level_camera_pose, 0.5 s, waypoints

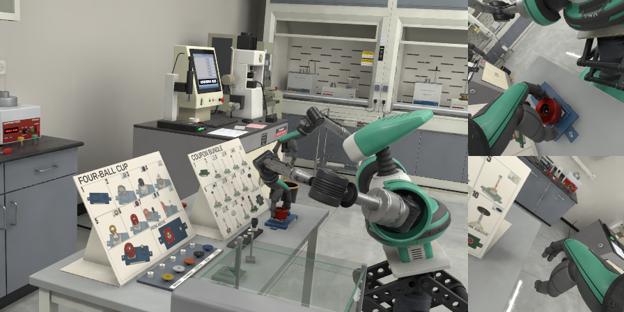R 243 440 2095, -1 100 -1, -88 0 48, 50, tips 15 14 125, 24 80 126, 6 80 126, -10 40 66, -21 39 60. L 202 563 1780, -1 100 -1, -61 -2 -79, 62, tips 15 -9 124, 24 -85 125, 6 -85 125, -10 -40 66, -21 -39 59. Base. Camera 612, 1 20 98, 100 -7 0
R561610774499600499412500548050t500500500i500500500m500500500r500500500l500500500 L551641695499600499439498421062t500500500i500500500m500500500r500500500l500500500 B500500500

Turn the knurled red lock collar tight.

Ri500499500 L551640695499600500538500407060i499502500m500501500
